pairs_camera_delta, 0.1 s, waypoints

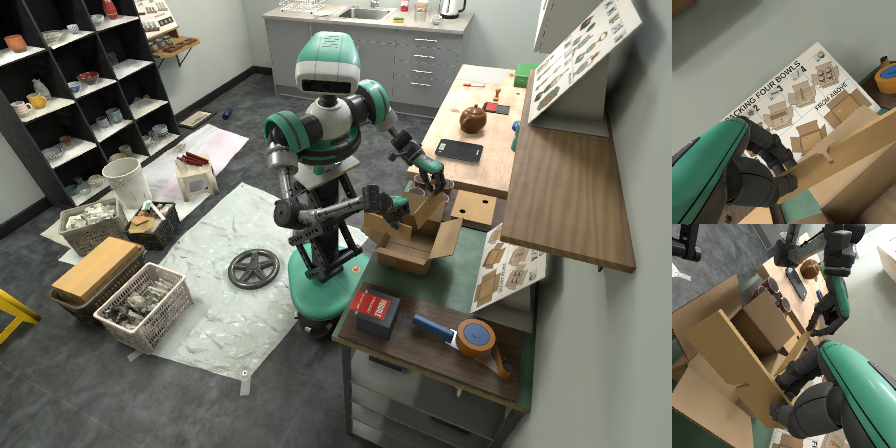R 197 0 1217, 38 72 58, 38 -69 62, 0, tips 15 37 124, 24 54 126, 7 51 125, -10 43 56, -22 42 51. L 359 -119 1374, 27 87 41, -72 -10 68, 0, tips 15 -41 125, 24 -56 125, 6 -56 125, -10 -43 56, -22 -42 50. Base. Camera 1930, -4 -74 -67

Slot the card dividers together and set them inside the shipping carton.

R: position x=-1 y=+0 z=+0 rotation rx=+0.0 ry=+0.2 rz=-0.1 thumb thumb_x=+0 thumb_y=+8 thumb_z=-2 index index_x=-1 index_y=-4 index_z=-1 middle middle_x=-1 middle_y=-5 middle_z=-2 ring ring_x=+0 ring_y=+0 ring_z=+0 little little_x=+1 little_y=-1 little_z=+1 | L: position x=-18 y=+12 z=+1 rotation rx=-1.4 ry=-5.6 rz=-5.3 grip=+1 thumb thumb_x=+1 thumb_y=-9 thumb_z=-3 index index_x=-1 index_y=+3 index_z=-1 middle middle_x=+0 middle_y=+4 middle_z=-2 ring ring_x=+0 ring_y=+1 ring_z=+0 little little_x=+1 little_y=+0 little_z=+0 | base forward=+0 left=+0 turn_left=+0.0
